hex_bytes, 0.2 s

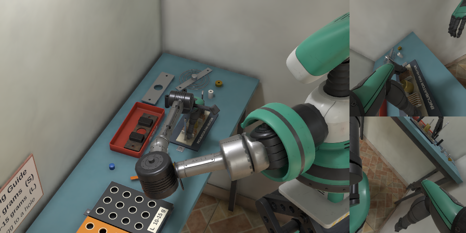R 466 1430 1321, 0 100 1, -99 0 17, 96, tips 15 -12 123, 21 106 124, 4 106 125, -12 107 122, -28 104 102. L 70 1296 1292, 1 100 1, -34 1 -94, 96, tips 15 18 120, 21 -109 123, 4 -112 122, -13 -112 118, -28 -110 99. Base. Camera 2123, 0 70 71, 100 0 0

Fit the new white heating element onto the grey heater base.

8008008008008008000008008008008008008008008008008008008008008008008048007D7800800800000800800800800800800800800800800800800800800800800800800
